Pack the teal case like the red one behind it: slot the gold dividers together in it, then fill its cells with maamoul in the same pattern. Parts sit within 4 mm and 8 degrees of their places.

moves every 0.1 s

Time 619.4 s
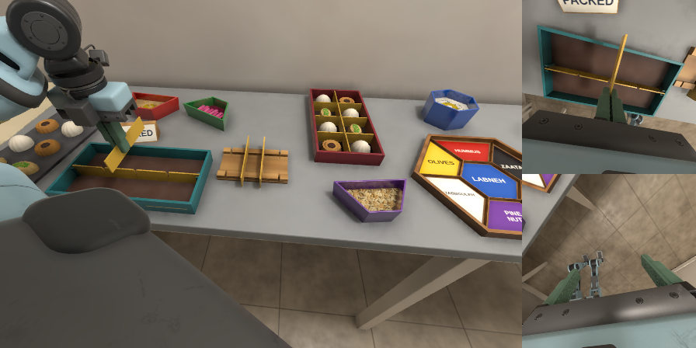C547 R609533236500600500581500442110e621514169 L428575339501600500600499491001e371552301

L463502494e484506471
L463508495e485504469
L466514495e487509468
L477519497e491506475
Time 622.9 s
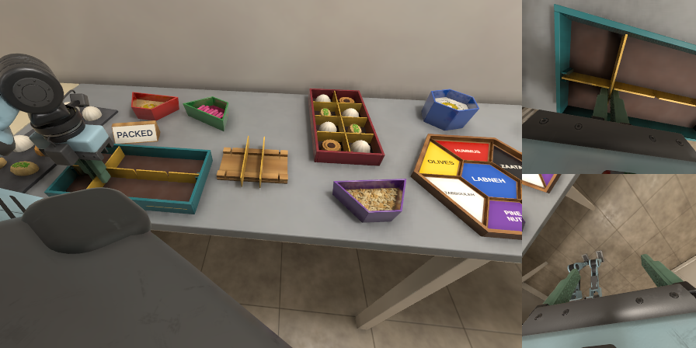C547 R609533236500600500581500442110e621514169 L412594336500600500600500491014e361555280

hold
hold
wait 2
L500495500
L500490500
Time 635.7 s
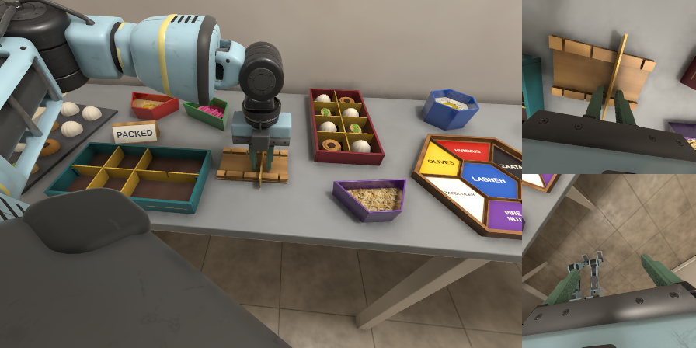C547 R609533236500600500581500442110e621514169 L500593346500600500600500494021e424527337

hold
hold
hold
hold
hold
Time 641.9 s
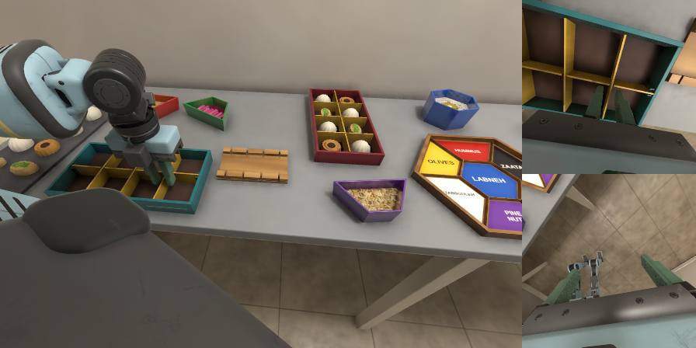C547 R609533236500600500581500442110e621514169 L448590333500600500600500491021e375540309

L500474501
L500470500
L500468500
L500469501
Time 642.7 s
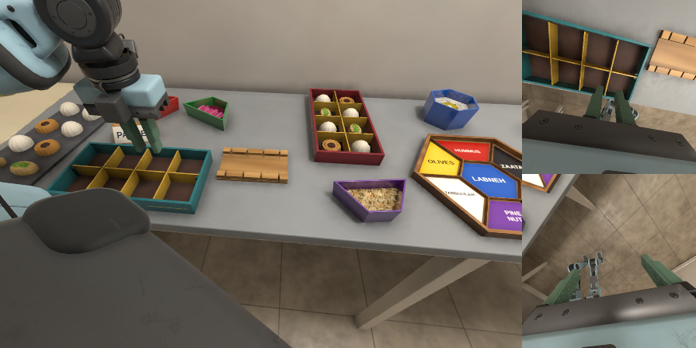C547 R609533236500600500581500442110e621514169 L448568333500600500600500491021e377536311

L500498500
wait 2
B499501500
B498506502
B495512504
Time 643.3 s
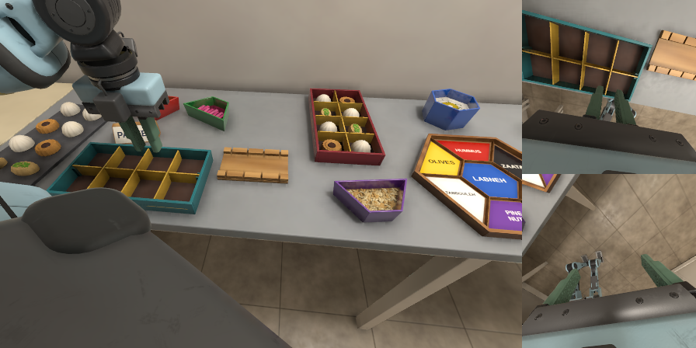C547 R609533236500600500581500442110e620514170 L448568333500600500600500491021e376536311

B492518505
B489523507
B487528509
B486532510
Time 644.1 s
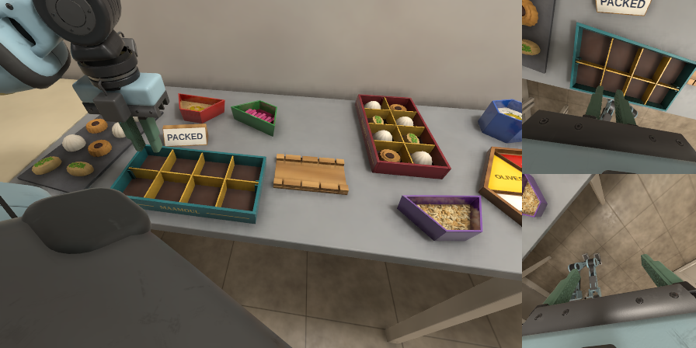C547 R609533236500600500581500442110e619514170 L448568333500600500600500491021e375536311

B485532510
B487528509
B490524507
B492518505
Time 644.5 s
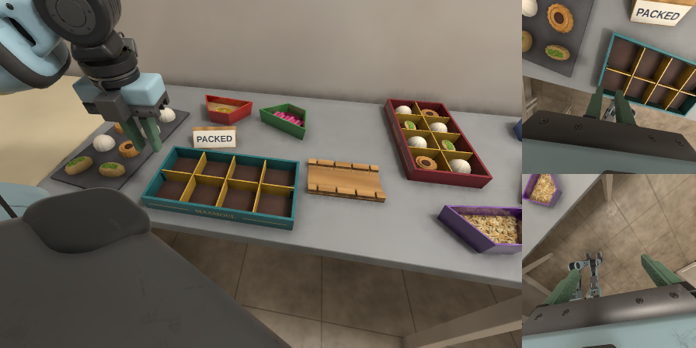C547 R609533236500600500581500442110e622514169 L448568333501600500600499491021e378536311

L502500500500500501500 B494513504
B497507502
hold
hold
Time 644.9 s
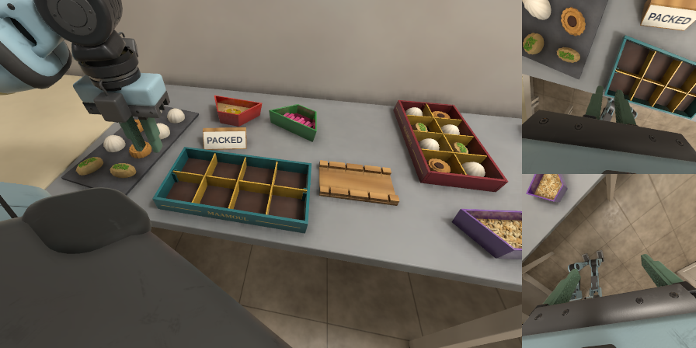C547 R609533236500600500581500442110e621514169 L448568333500600500600500491021e378536312

hold
hold
hold
L500500500
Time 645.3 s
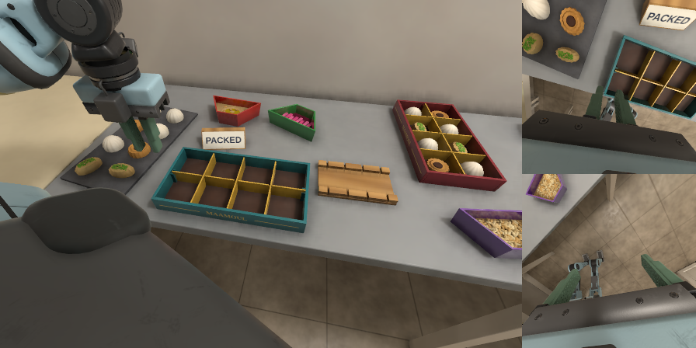C547 R609533236500600500581500442110e621514169 L448568333500600500600500491021e377536312

hold
hold
hold
L496502510500503500538
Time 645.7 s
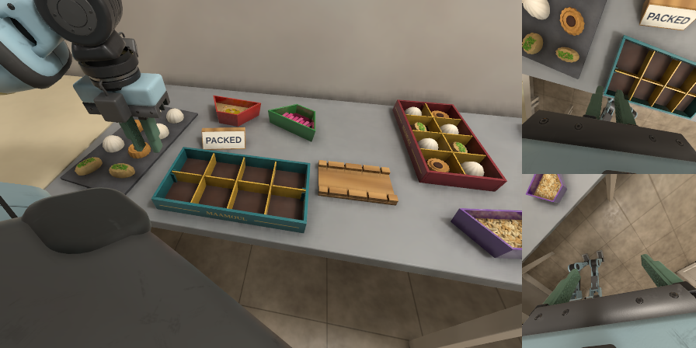C547 R609533236500600500581500442110e621514169 L448568333500600500600500491021e377536312

L493505521500507500500
L488508532500511500500
L485510541500513500500
L483511546500515500500
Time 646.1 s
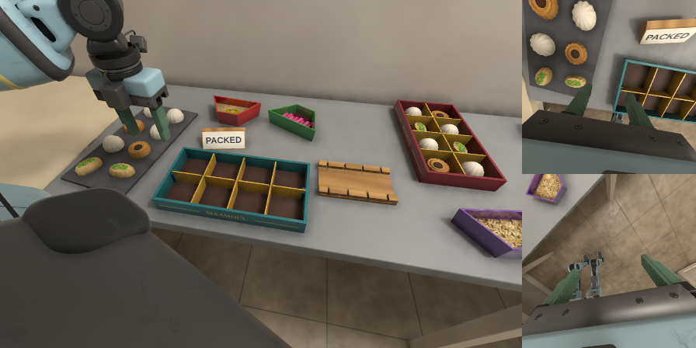C547 R609533236500600500581500442110e621514169 L442572348500600499597499474059e377536311

L483510547501516501500
L483511548501516501500
L483512547501515500500
L484516545501515500500
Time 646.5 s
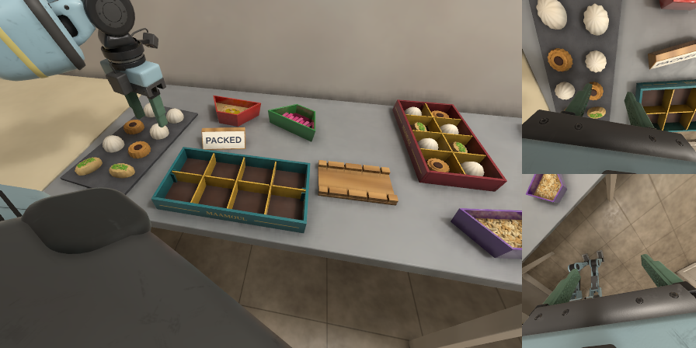C547 R609533236500600500581500442110e621514169 L435577368500600499588499452059e380535315

L485519540501513501500
L490520528501509501500
L496518514501505500500
L498511505
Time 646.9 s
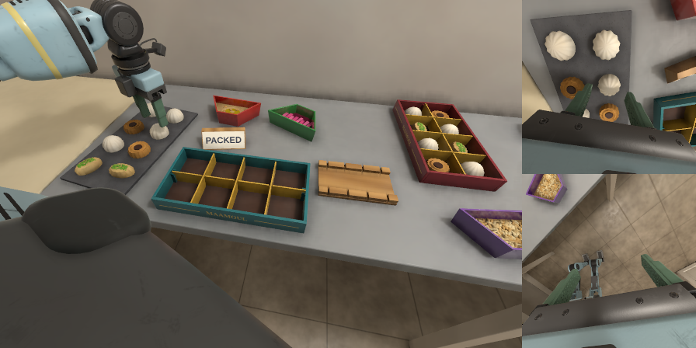C547 R609533236500600500581500442110e621514169 L431585378500600500582500442059e384533318

hold
L500500500
hold
hold
L501506499500500500497
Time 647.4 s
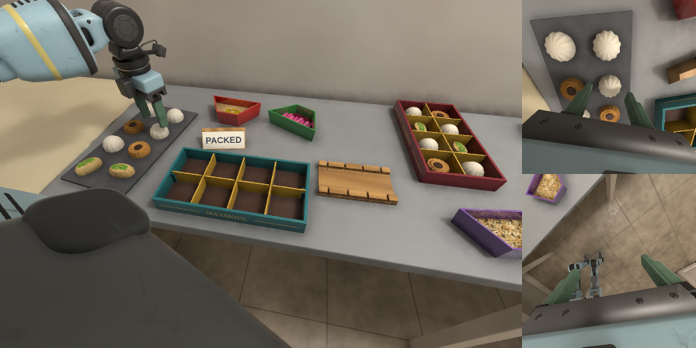C547 R609533236500600500581500442110e621514169 L431585379500600500582500443057e384534318

L501511497500500500496
L500515498
L500515499500500500497
L500514500
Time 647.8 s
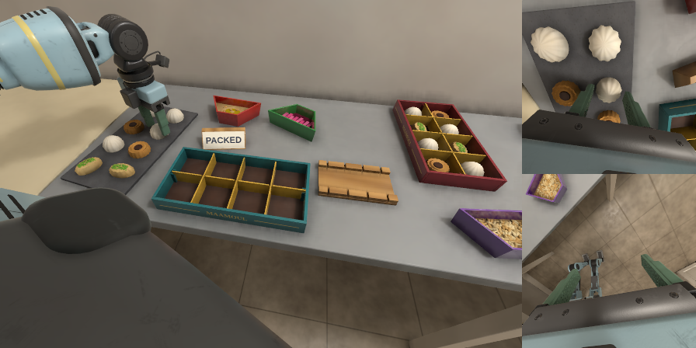C547 R609533236500600500581500442110e621514169 L431591378500600500582500443052e383535318

L500512500500500500497
hold
L500502500
hold
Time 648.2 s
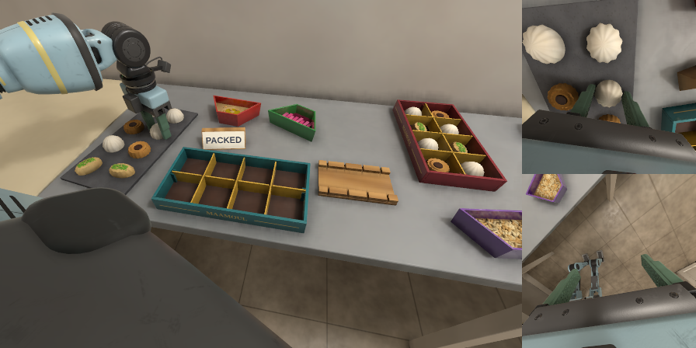C547 R609533236500600500581500442110e621514169 L431594378500600500582501443049e383535318

L500500500500500500497
L500500500500500500496
hold
L500500500500500500497
hold
L500500500500500500496
L500500500500500500509
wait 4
L500495500
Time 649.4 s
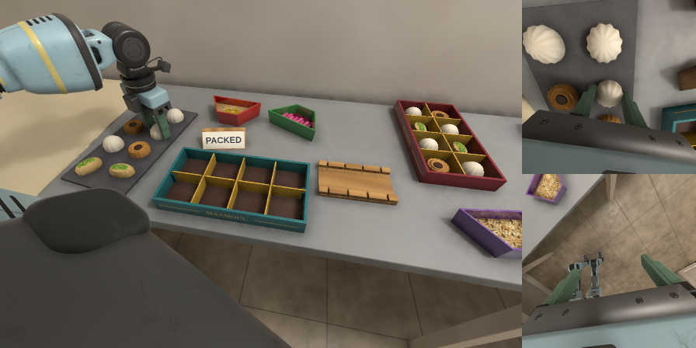C547 R609533236500600500581500442110e621514169 L431594378500600500582501443045e383535318

L500489500
L500481500
L501475499
L508470496499501500500
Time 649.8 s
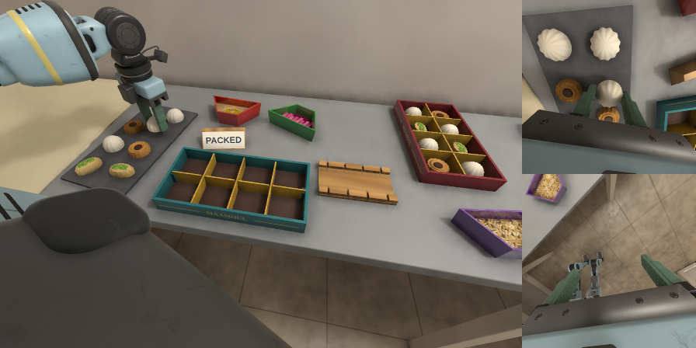C547 R609533236500600500581500442110e621514169 L432586378500600500582500443045e383534317

L518469492499502500500e505495505
L531479486500504500500
L540492479500505500500
L545498477500505500500
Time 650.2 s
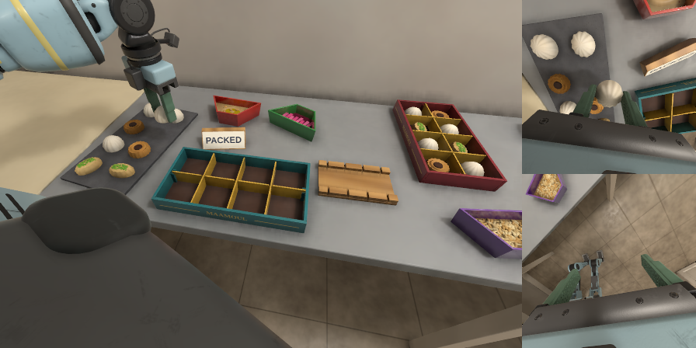C547 R609533236500600500581500442110e621514169 L443577372500600500579500438045e387531320

L546500477500505499500
L545500477499505499500
L545500477499506499500e523491514
L544500477500506500500e524493514
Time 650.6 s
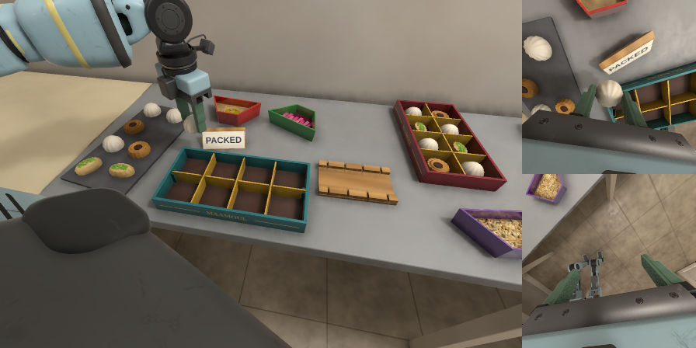C547 R609533236500600500581500442110e621514169 L463577362500600500573500432045e395526326

L545500477500506499500
L545500477500505499500
L545500477499505500500
L545500477499506500500
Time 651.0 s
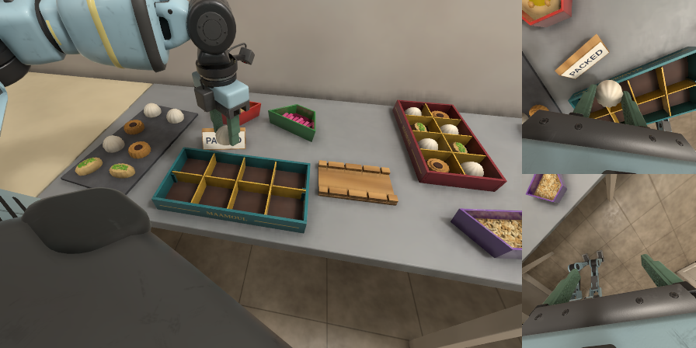C547 R609533236500600500581500442110e621514169 L483577352500600500568500426045e409522332

L545500477500506499500e537493511
L544500477500505499500e537494509
L544500477500505499500e539493507
L543504478500505500500e541496506
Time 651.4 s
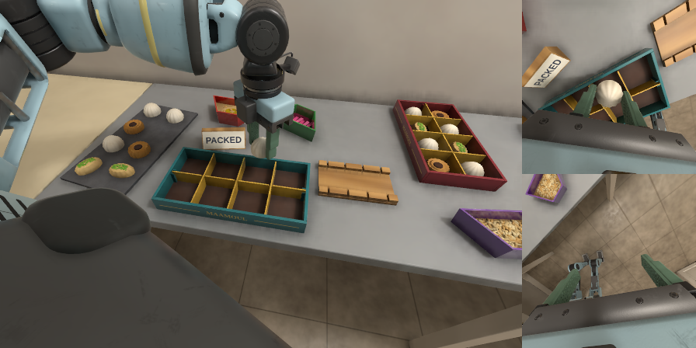C547 R609533236500600500581500442110e621514169 L500577343500600500562500422045e425518336

L538510481500505500500
L525515487
L512516494500502499500
L504511498
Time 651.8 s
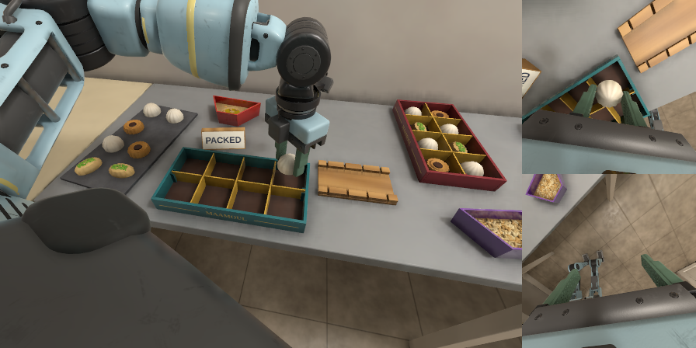C547 R609533236500600500581500442110e621514169 L514583336500600500557500418045e437519338

hold
hold
hold
hold
L500502500
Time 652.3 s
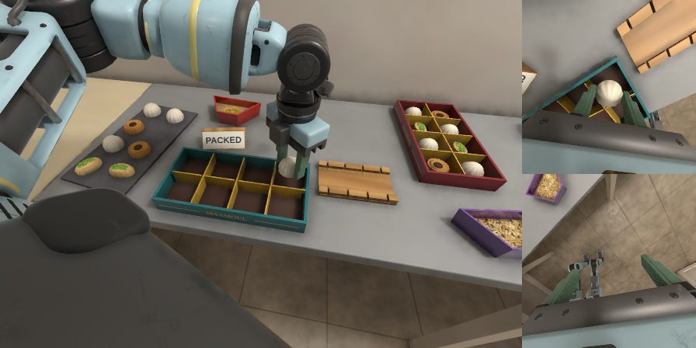C547 R609533236500600500581500442110e621514169 L514584336500600500557500418045e437520338

L501506500500499501500
L501511500
L501515500500500500500
L500517499
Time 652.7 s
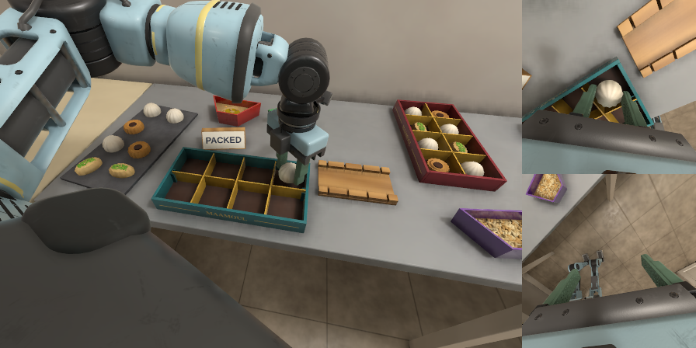C547 R609533236500600500581500442110e621514169 L515589336500600500558500418045e439521338

L500517499
L500514500
L500510500500500500510
L500505500500500500506
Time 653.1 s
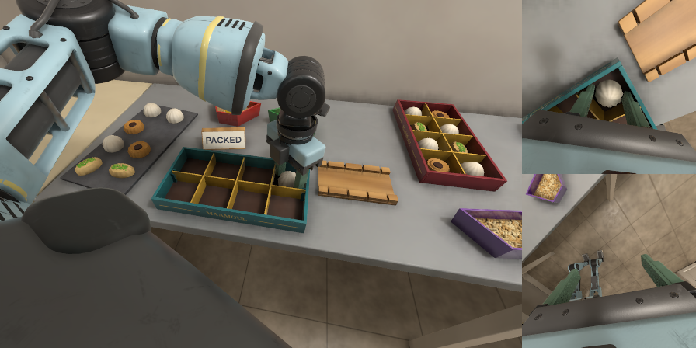C547 R609533236500600500581500442110e621514169 L514595336500600500558500418054e439523338

hold
hold
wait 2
L500494500
L500488500e496499500
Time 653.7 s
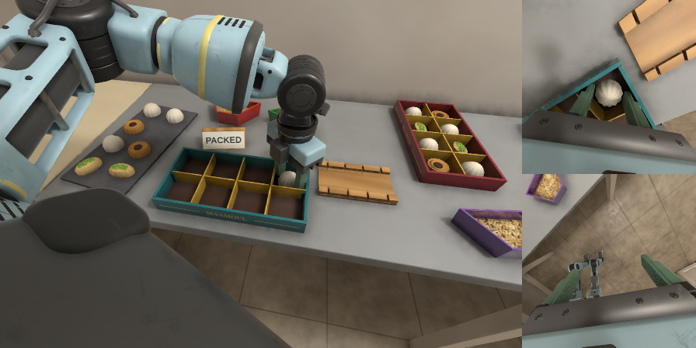C547 R609533236500600500581500442110e621514169 L515593336500600500558500418051e439523338

L500479500
L498473501
L490469503
L480471506500501500512
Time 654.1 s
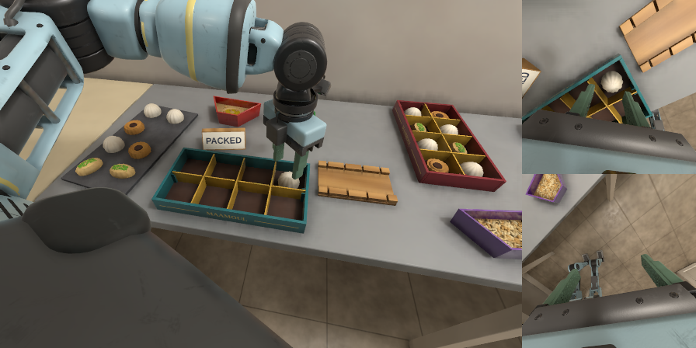C547 R609534236500600500581500442110e621514169 L512582337500600500557500418052e436520338

L466483510
L456494512500502500500e457506495
L452500513500502500500e454512493
L451500513500502501500
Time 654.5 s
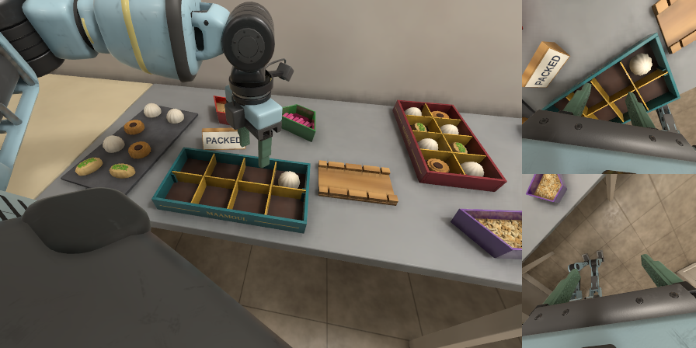C547 R609533236500600500581500442110e621514169 L493579342500600500555500417063e419521335

L452500513500502501500
L452500513500502500500
L451500513500502500500
L452500513500502501500
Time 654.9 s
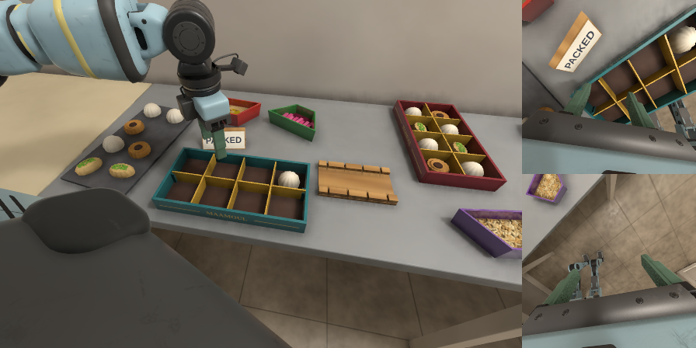C547 R609533236500600500581500442110e621514169 L471579348501600500552500415063e399525328

L452500513
L452500513500502501500
L451500514
L452500514501502500500
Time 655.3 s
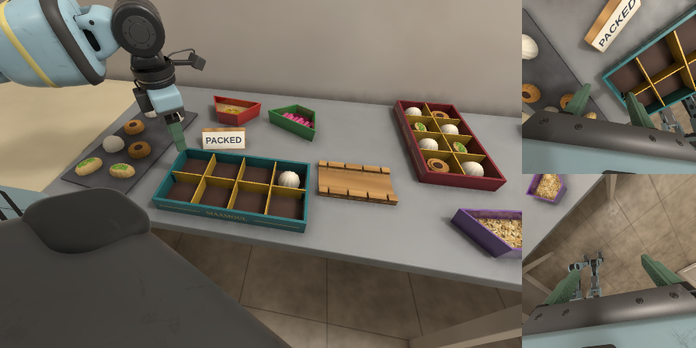C547 R609533236500600500581500442110e621514169 L453579352500600500550500414063e384532318

L452500513
L452501513500502501500
L454505513500502501500
L459510512
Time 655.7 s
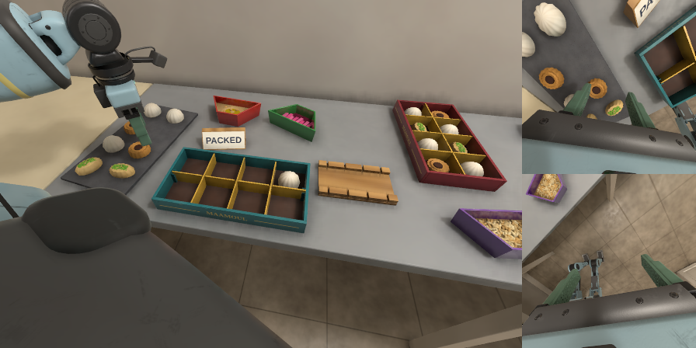C547 R609533236500600500581500442110e621514169 L432580358501600500548500412063e375540309

L472514508500501501500
L485515504
L495510501
hold
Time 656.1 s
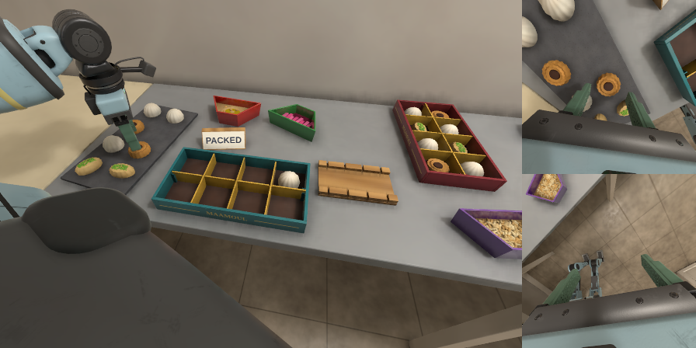C547 R609533236500600500581500442110e621514169 L424585360500600500547500412063e372543305

hold
hold
L500500500
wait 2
L500509501500500500497
L499517501501500500496
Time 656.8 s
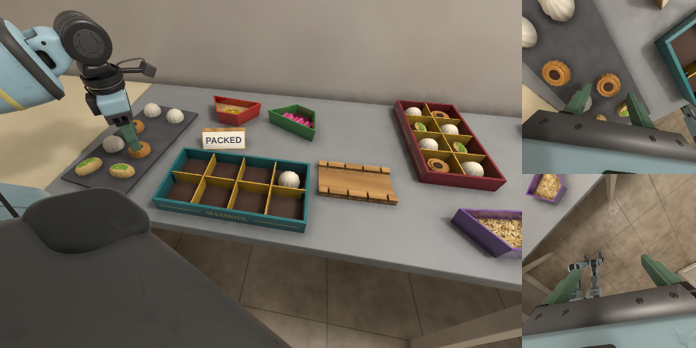C547 R609533236500600500581500442110e621514169 L424586360500600500547500412062e372543305

L499520500e497499498
L500518500500500500497
L500511500
L500503500500500499497
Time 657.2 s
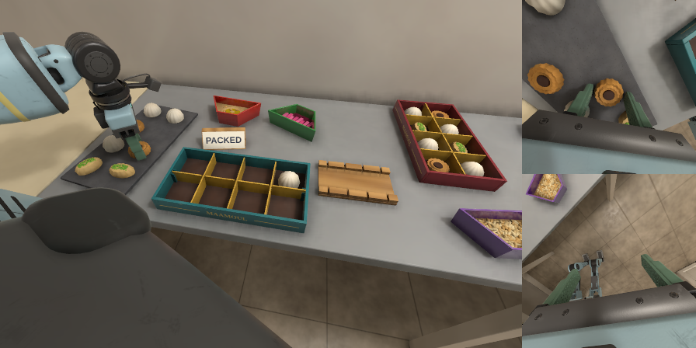C547 R609533236500600500581500442110e621514169 L424594360500600500547501412056e371543304

hold
L500500500500500500497
hold
L500500500500500500497
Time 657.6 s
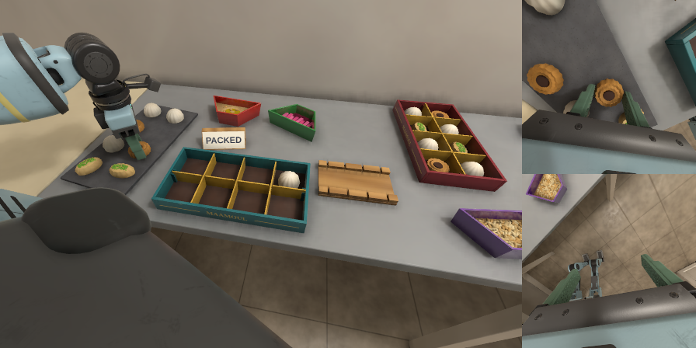C547 R609533236500600500581500442110e621514169 L424594360500600500547500412049e371543304

hold
hold
hold
L500495500
L500489500
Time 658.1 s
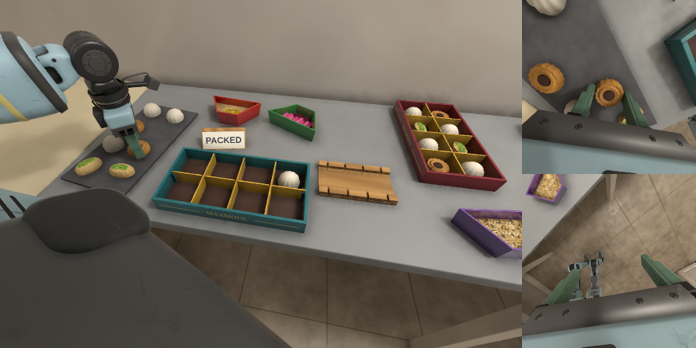C547 R609533236500600500581500442110e621514169 L424592360500600500547500412049e371543304

L500481500
L502475500
L509469497
L518467492500499500500
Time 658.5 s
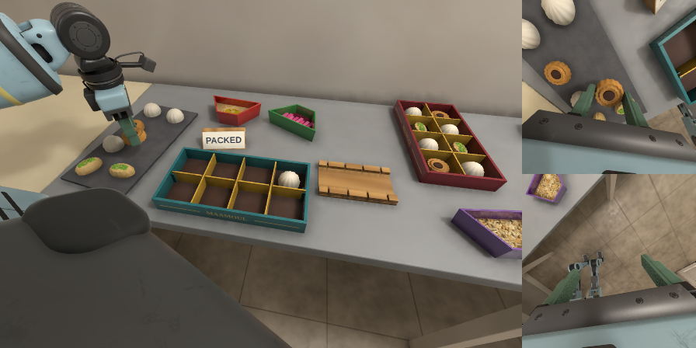C547 R609533236500600500581500442110e621514169 L427581359501600501547500412049e372542305

L532478485
L542492479500498500500
L547499477
L548501477499498500500
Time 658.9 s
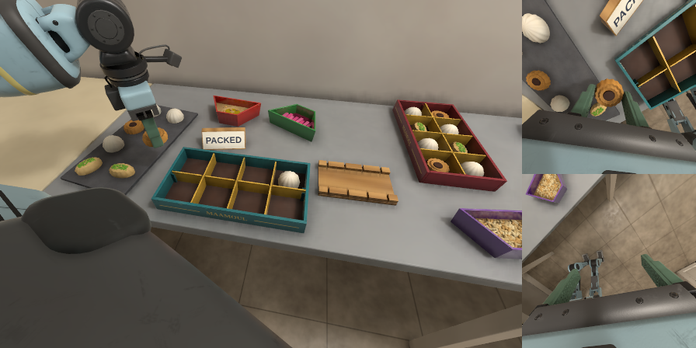C547 R609533236500600500581500442110e621514169 L444577351500600501549501413049e377537312

L547501477499498500500
L547500476500498499500e525484522
L548500476500498499500e530484523
L547501477e533484523
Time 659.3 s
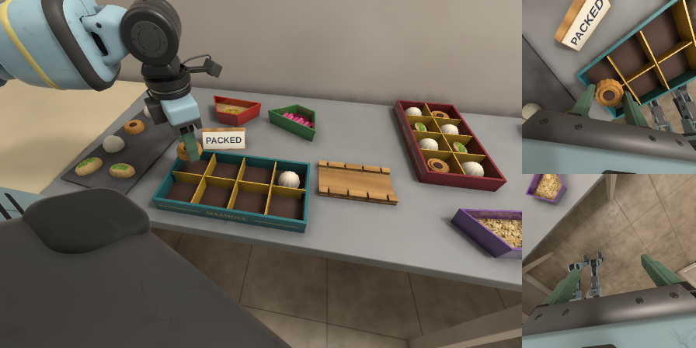C547 R609533236500600500581500442110e621514169 L465577341499600501552501415049e389529322

L547500477499498499500
L547500477
L547500476500498500500
L547500477500498500500e547484517
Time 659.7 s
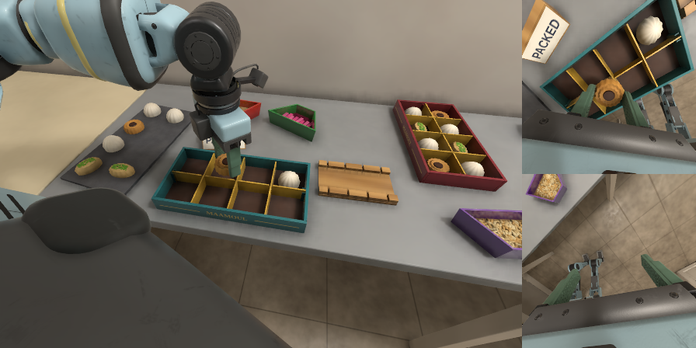C547 R609533236500600500581500442110e621514169 L486577331499600501554501416049e406521331

L547500478e548490515
L547501477499498499500
L545505478
L541509480
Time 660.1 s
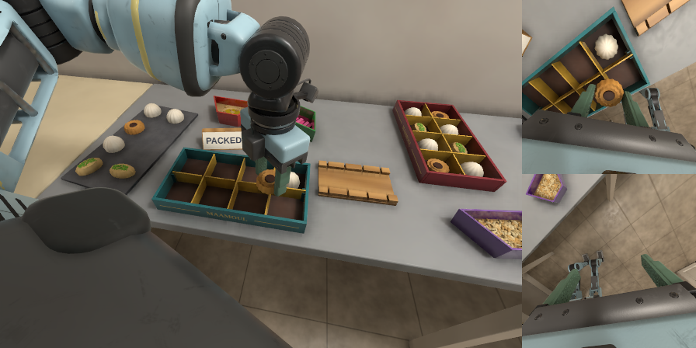C547 R609534236500600500581500442110e621514169 L506579321499600500556500417049e428516336

L528513486500499499500
L514515493
L505511498
hold
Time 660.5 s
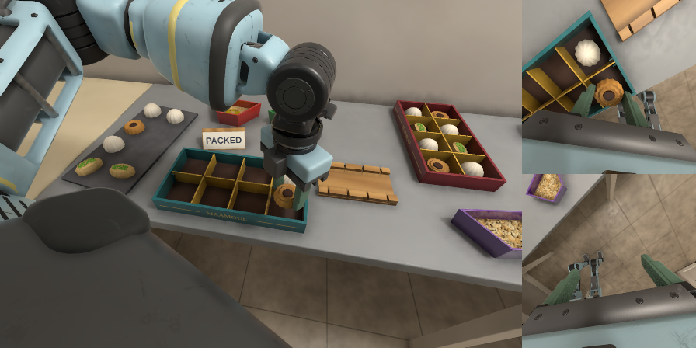C547 R609533236500600500581500442110e621514169 L512584318500600500557500418049e438517337

L500500500
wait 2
L499502501
L499506501
L499512500e501509502
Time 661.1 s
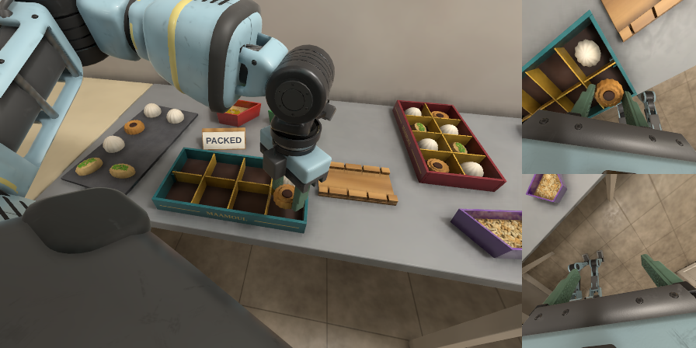C547 R609533236500600500581500442110e621514169 L511585319500600500557500418049e438517337

L499516500
L500518500
L500517500500500500500
L500514499
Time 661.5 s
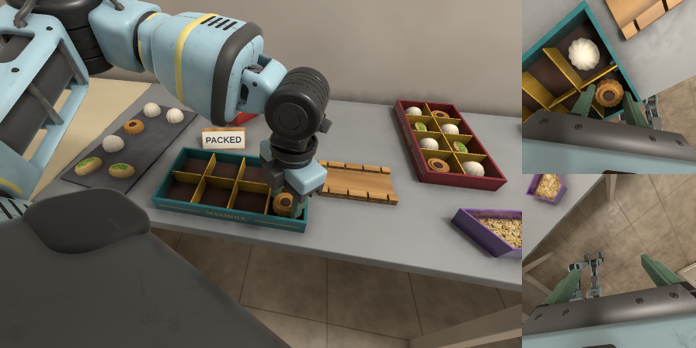C547 R609533236500600500581500442110e621514169 L511591318500600500557500418049e439521338

L500510499500500500504
L500505500
hold
hold
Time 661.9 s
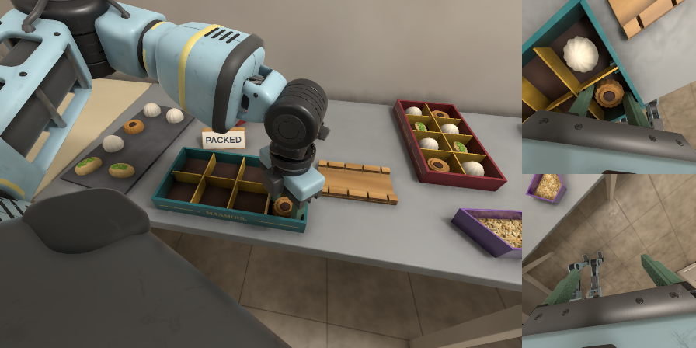C547 R609533236500600500581500442110e621514169 L511595318500600500557500418053e439522338

hold
hold
L500494500
L500488500
L500479500
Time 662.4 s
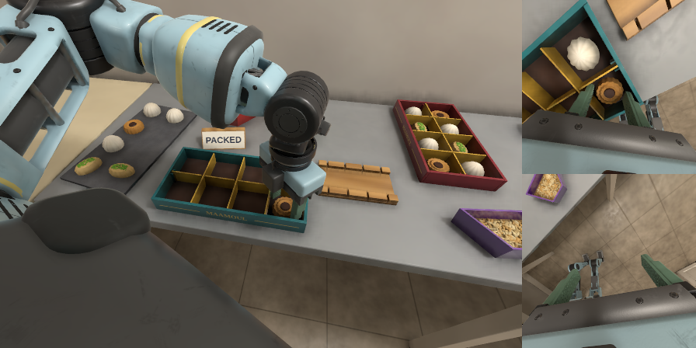C547 R609533236500600500581500442110e621514169 L511591318500600500557500418053e439520338

L499473501e495489497
L490470503500502500500e485491497
L478473506500505500497e474493496
L465483510500508500500e461500495
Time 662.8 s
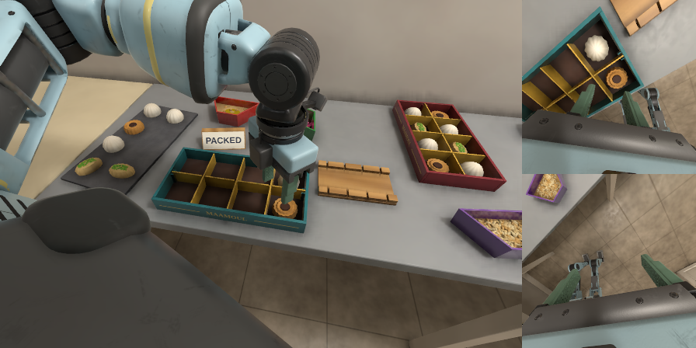C547 R609533236500600500581500442110e621514169 L505579320500600500553500415050e432516336

L456494512500510501497e452508494
L452499513500511501500
L452500513500511500500
L452500512500511500500
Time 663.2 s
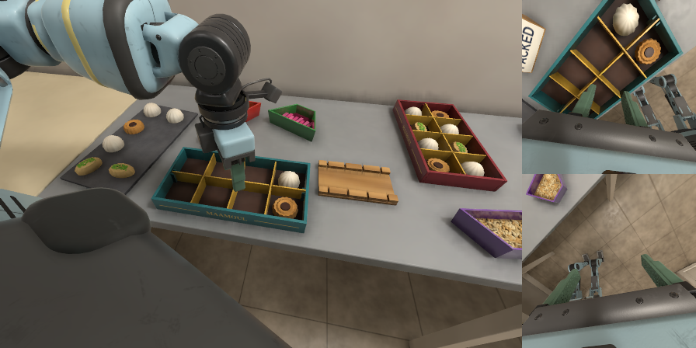C547 R609533236500600500581500442110e621514169 L484579326501600500538500408047e410520332

L452500513500511501500
L452500513500511501500
L452500513500512501500
L452499513500511501500
